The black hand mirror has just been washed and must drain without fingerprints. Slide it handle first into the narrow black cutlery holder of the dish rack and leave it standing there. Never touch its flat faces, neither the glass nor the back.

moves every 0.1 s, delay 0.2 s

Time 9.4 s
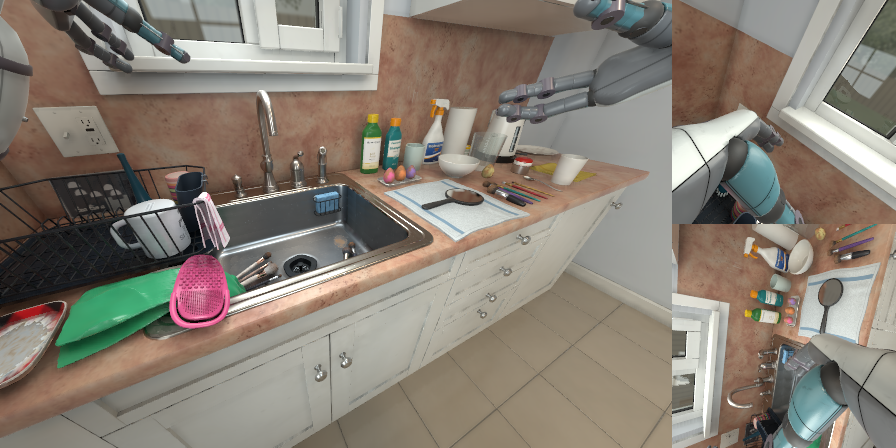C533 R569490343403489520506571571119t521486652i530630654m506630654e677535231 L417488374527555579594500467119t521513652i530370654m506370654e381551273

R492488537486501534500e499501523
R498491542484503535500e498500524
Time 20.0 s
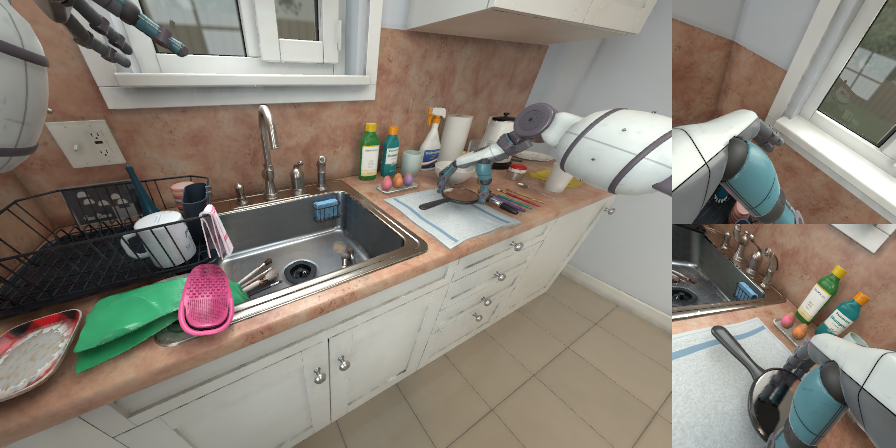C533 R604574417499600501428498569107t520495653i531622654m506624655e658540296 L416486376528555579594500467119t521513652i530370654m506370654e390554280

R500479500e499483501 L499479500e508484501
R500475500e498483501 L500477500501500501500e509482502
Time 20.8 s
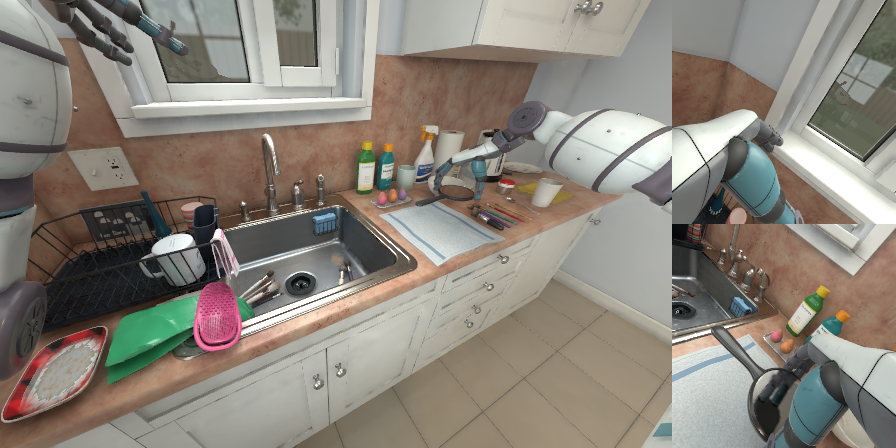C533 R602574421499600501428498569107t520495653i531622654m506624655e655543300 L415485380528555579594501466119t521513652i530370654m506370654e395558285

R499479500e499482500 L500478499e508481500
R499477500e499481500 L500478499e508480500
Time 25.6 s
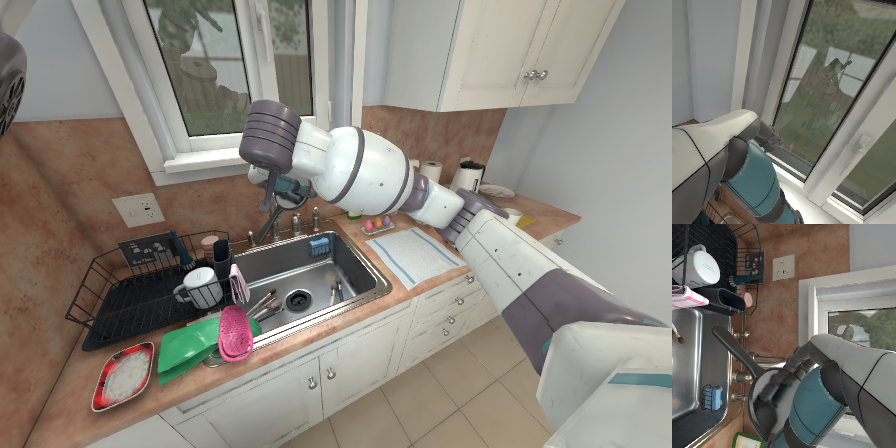C533 R466557384540563567413502550107t520495653i531622654m506624655e567563357 L434447419528568568593500463119t521514652i530370654m506370654e421495296

R444510503510496493500e451495501
R446513509510496493500e455496499
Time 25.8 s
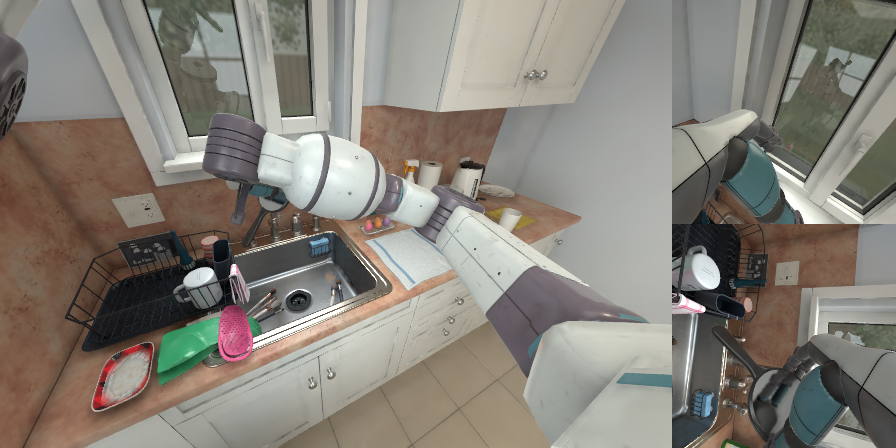C533 R455557383541556572412504548107t520495653i531622654m506624655e556562358 L434447419528568568593500463119t521514652i530370654m506370654e421495296

R448512515509496493500e460496497
R456515519509496494500e468498497
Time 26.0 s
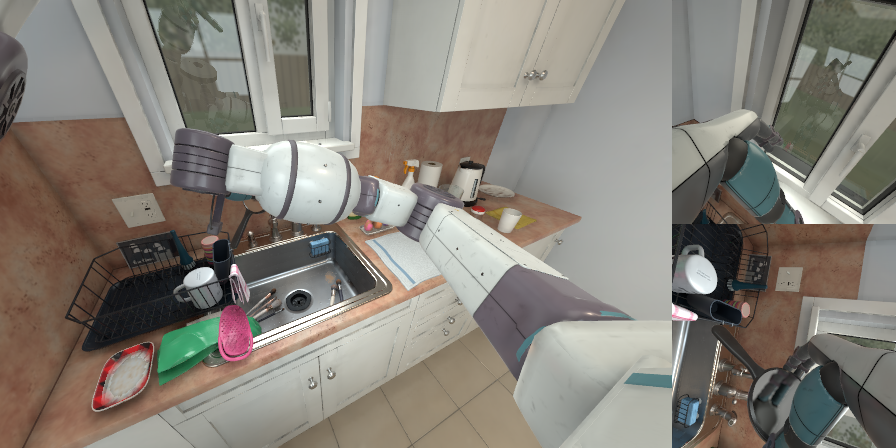C533 R443559384543549576412505546107t520495653i531622654m506624655e546560358 L434447419528568568593499463119t521514652i530370654m506370654e421495296

R464514520508496495500
R477510517506496496500
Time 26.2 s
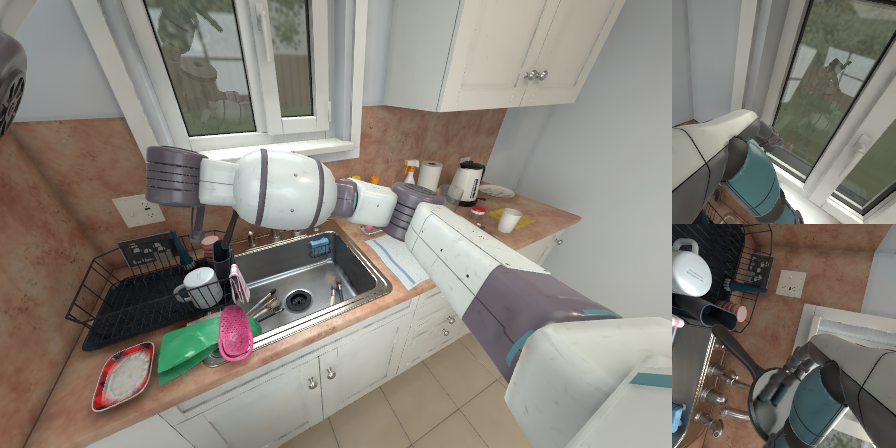C533 R433562388544542580411507545107t520495653i531622654m506624655e538560357 L434447419528568568593499463119t521514652i530370654m506370654e421495296

R486506512503497498500
hold
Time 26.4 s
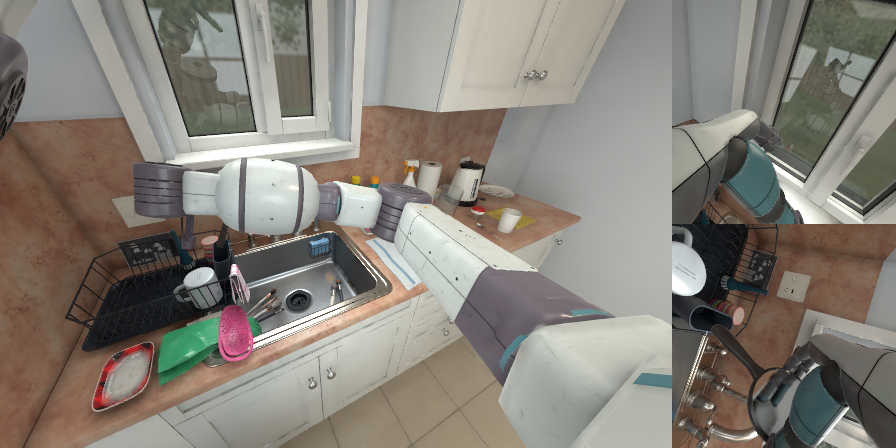C533 R426564392544536583410508544107t520495653i531622654m506624655e534560356 L434447419528568568593499463119t521514652i530370654m506370654e421495296

hold
hold
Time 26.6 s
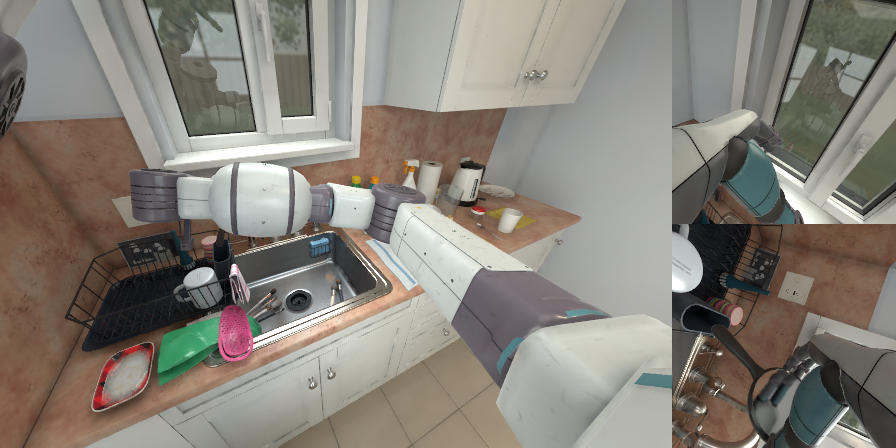C533 R423565394543534584410509543107t520495653i531622654m506624655e533560356 L434447419528568568593500463119t521514652i530370654m506370654e421495296

R500500501
R499501501501500500500
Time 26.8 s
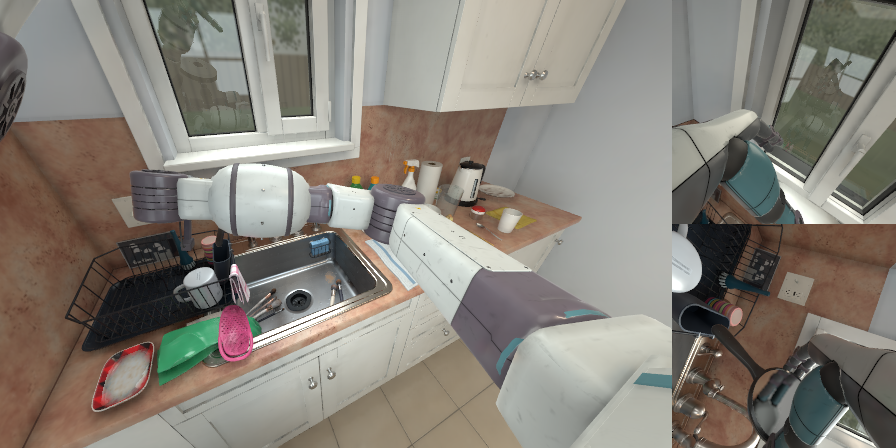C533 R423565394543534584410508542107t520495653i531622654m506624655e533560356 L434447419528568568593500463119t521514652i530370654m506370654e421495296

R498507503501502499500
R496513505500504499500
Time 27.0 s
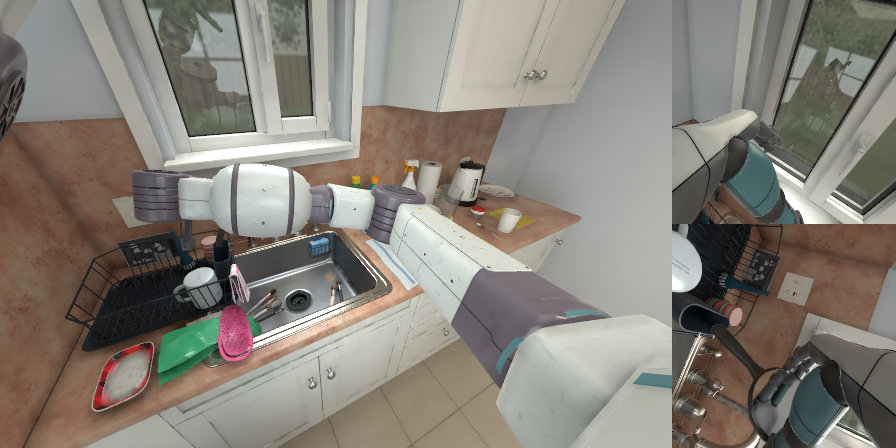C533 R423565394542534584410508542107t520495653i531622654m506624655e533560356 L434447419528568568593500463119t521514652i530370654m506370654e421495296

R495517507499506498500
R494518507499506499500
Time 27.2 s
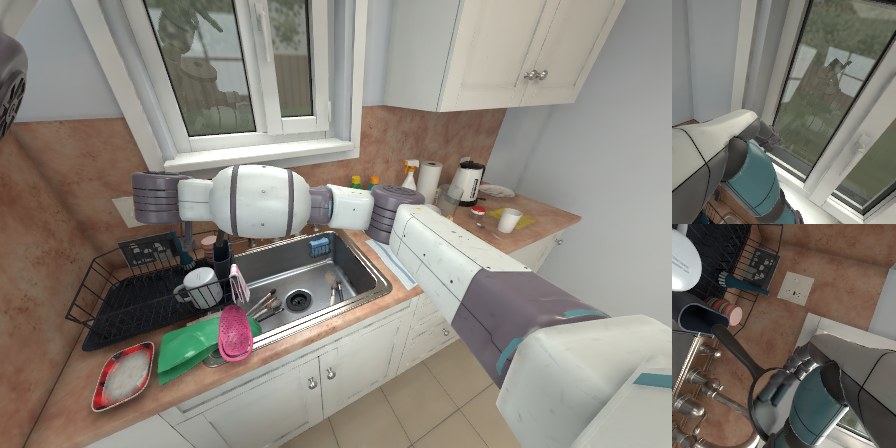C533 R423567395544533583411509544107t520495653i531622654m506624655e532561356 L434447419528568568593500463119t521514652i530370654m506370654e421495296

R492525505498507499500
R490534503496509500500e476513492
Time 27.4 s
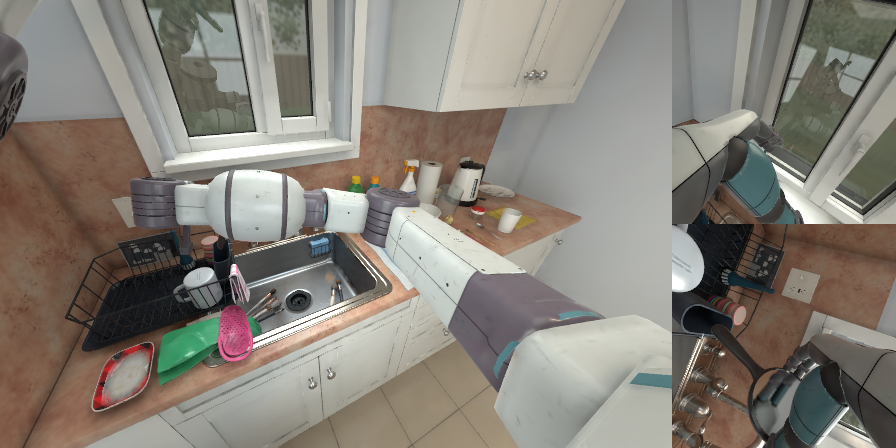C533 R422570396548533581413510548107t520495653i531622654m506624655e528563355 L434447419528568568593500463119t521514652i530370654m506370654e421495296

R489538501495511499500e472514490
R488537499496511500500e472515488
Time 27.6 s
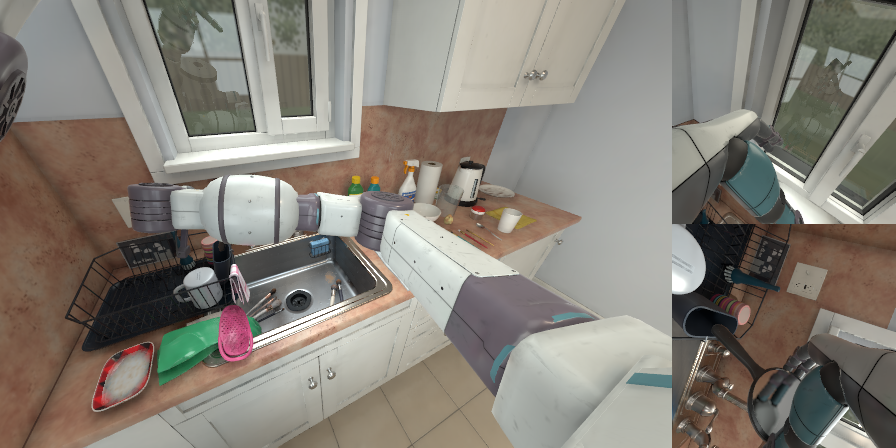C533 R420576397553535578416511552107t520495653i531622654m506624655e524566353 L434447419528568568593500463119t521514652i530370654m506370654e421495296

R488535497496510500500e472515487
R490531497495510499500
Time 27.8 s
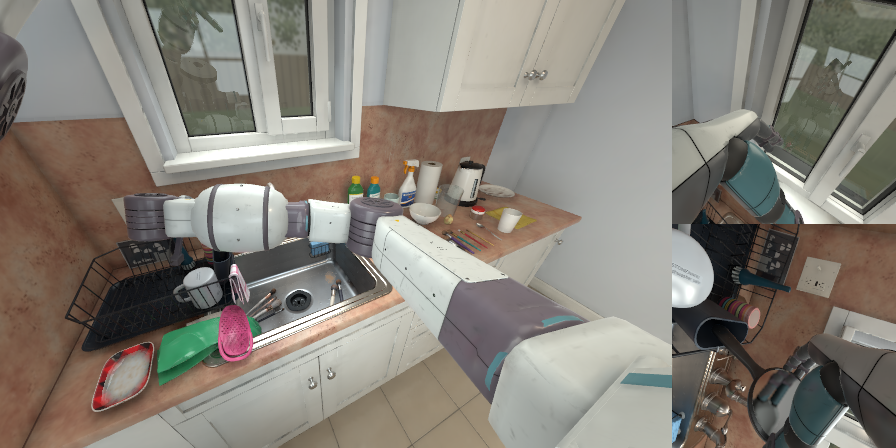C533 R418584397559537572420514559107t520495653i531622654m506624655e518569351 L434447419528568568593500463119t521514652i530370654m506370654e421495296

R492523497496508499500
R494518498497506500500
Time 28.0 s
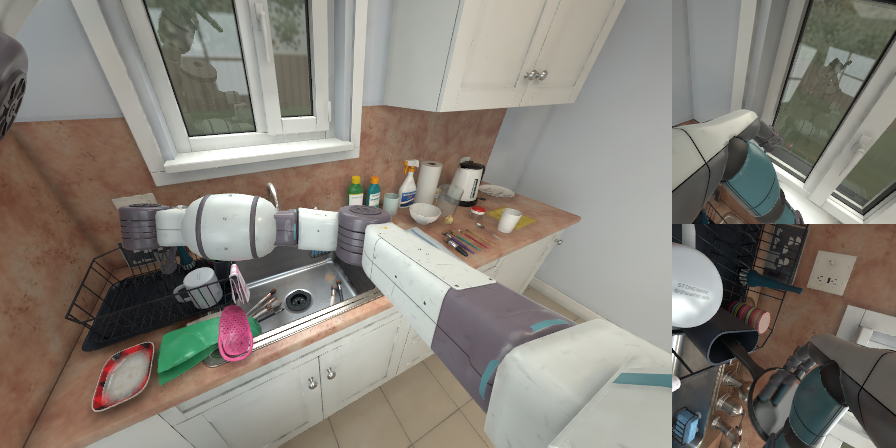C533 R416592397564539566425516564107t520495653i531622654m506624655e512572348 L434447419528568568593500463119t521514652i530370654m506370654e421495296

R496512499
R497508499499501501500
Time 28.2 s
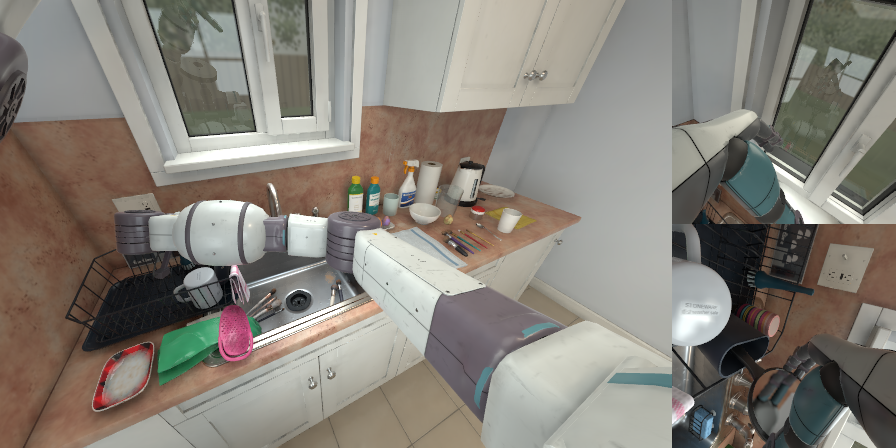C533 R415597396568540561429518568107t520495653i531622654m506624655e508574346 L434447419528568568593500463119t521514652i530370654m506370654e421495296

R499505499
hold
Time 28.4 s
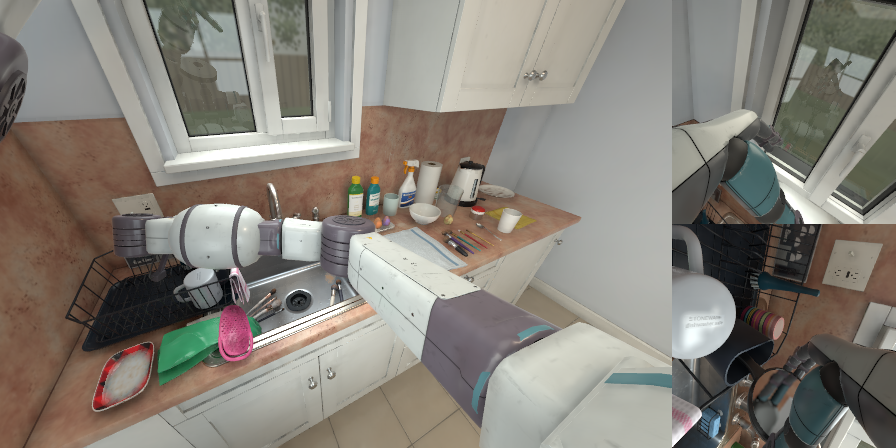C533 R414599396569541559430519569107t520495653i531622654m506624655e507575345 L434447419528568568593500463119t521514652i530370654m506370654e421495296

hold
hold
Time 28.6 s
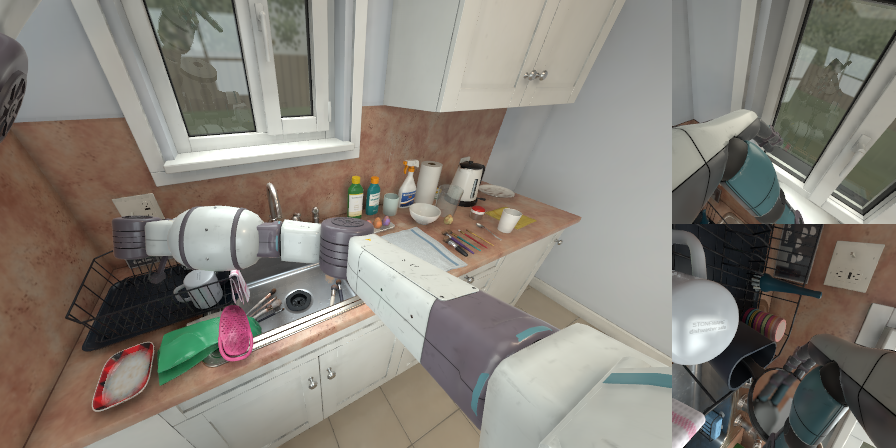C533 R414600396569542559430519569107t520495653i531622654m506624655e507575345 L434447419528568568593500463119t521514652i530370654m506370654e421495296

Rt501523502i499481502
Rt500507501i499494501m500499500
Rt500499500i500501500m500501500
hold
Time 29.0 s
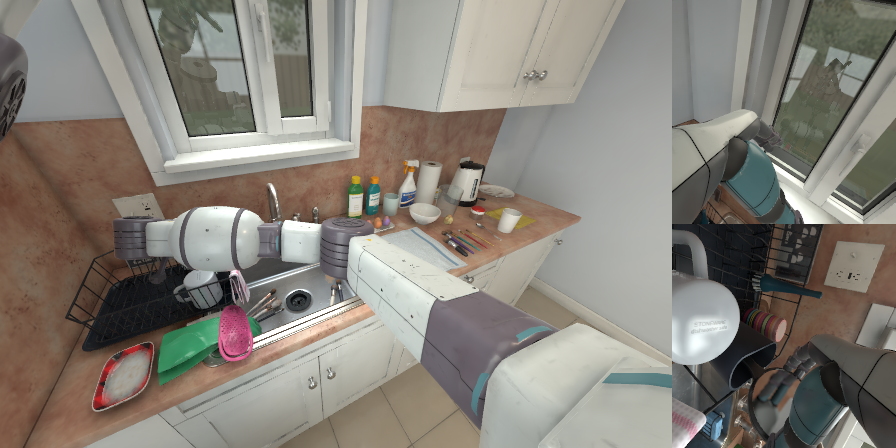C533 R414600396569542559430519569108t520495653i531622654m506624655e507575345 L434447419528568568593500463119t521514652i530370654m506370654e421495296

Ri500501500m500501500
Rt500500501m500502500
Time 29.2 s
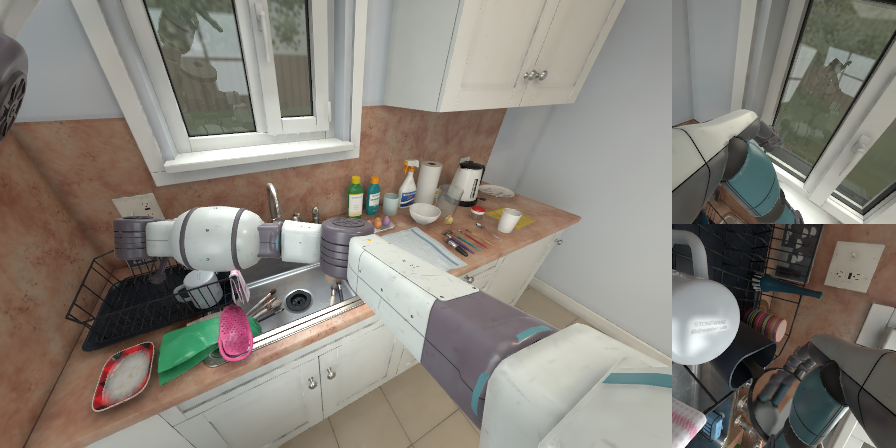C533 R414600396569542559430519569111t520493653i531624654m506624655e507575345 L434447419528568568593500463119t521514652i530370654m506370654e421495296

Rt500497500i500503500m500504500
Rt500494499i500506500m500507499
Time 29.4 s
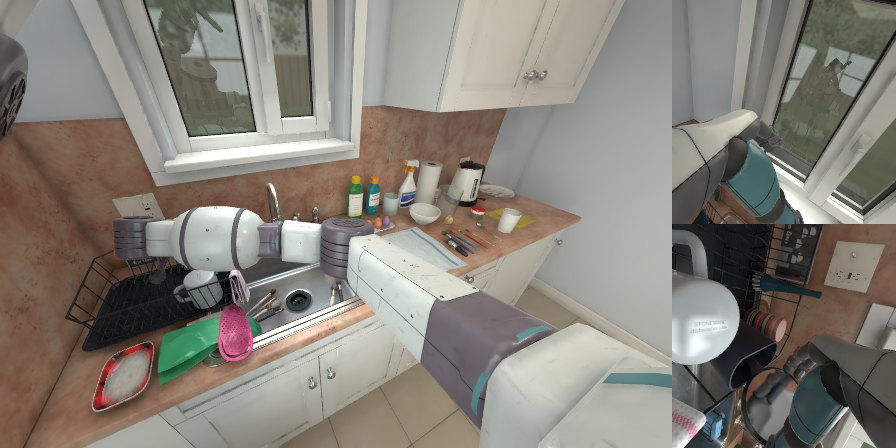C533 R414600396569542559430518569111t520493653i531624654m506625655e507575346 L434447419528568568593500463119t521514652i530370654m506370654e421495296

Rt501491497i499509498m500510496
Rt501490496i499508497m500510495
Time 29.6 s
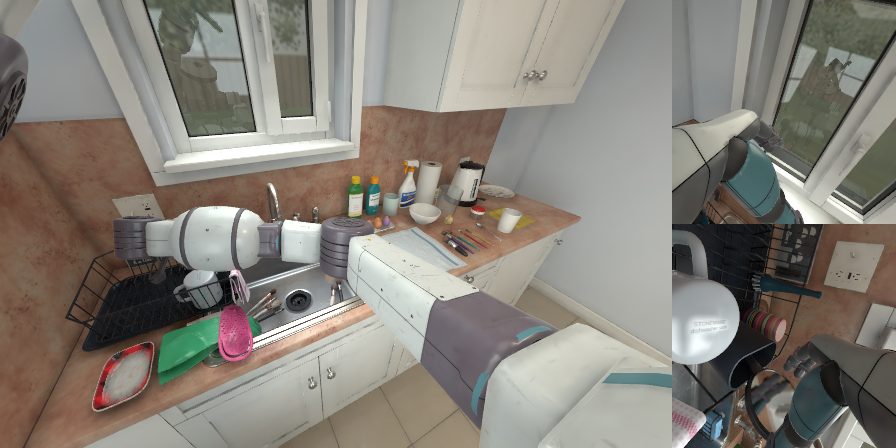C533 R414600396569542559430519569117t520491653i531628654m506628655e507575346 L434447419528568568593500463119t521514652i530370654m506370654e421495296

Ri499504498m500506497
Rm500502499
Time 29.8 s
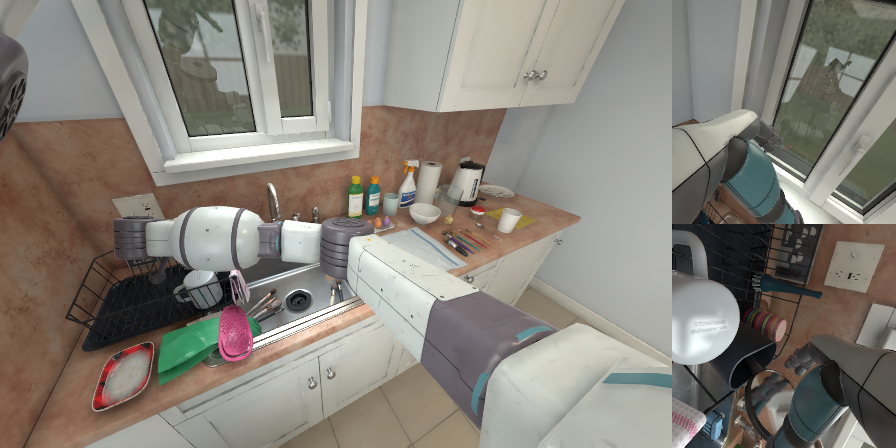C533 R414600396569542559430519569119t521485651i530631653m506635652e507575345 L434447419528568568593500463119t521514652i530370654m506370654e421495296

Rm500499501
Rm500498501
